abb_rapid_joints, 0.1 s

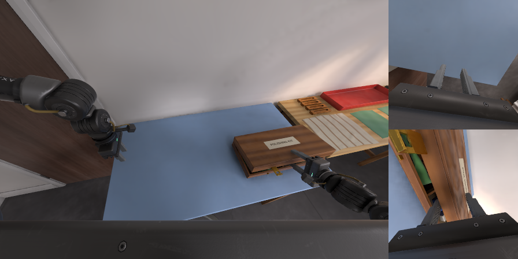R joints 71 92 -138 128 37 -19 -28, 391 -456 99, 84 17 -51, 50 10 86, 58. L joints 113 45 -126 135 -65 -2 96, 385 302 152, 0 0 -100, -98 -20 0, 36. Torso joints 738. Base. Head 0 52. Camera 126 0 647, 62 0 -78, 0 -100 0
T_ROB_R: MoveAbsJ [71.4,92.2,-138.3,127.7,37.1,-18.7,-28.3], vmax, fine, tool0;
T_ROB_R: g_MoveTo 58.1;
T_ROB_L: MoveAbsJ [112.7,45.0,-126.1,135.2,-64.9,-2.2,96.3], vmax, fine, tool0;
T_ROB_L: g_MoveTo 36.1;
Set_torso [738.2];
Set_base [0.0,0.0,0.0];
Set_head [-0.1,51.6];

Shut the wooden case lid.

T_ROB_R: MoveAbsJ [69.6,90.6,-140.1,126.6,41.3,-17.7,-29.4], vmax, fine, tool0;
T_ROB_R: g_MoveTo 57.7;
Set_head [0.0,51.6];
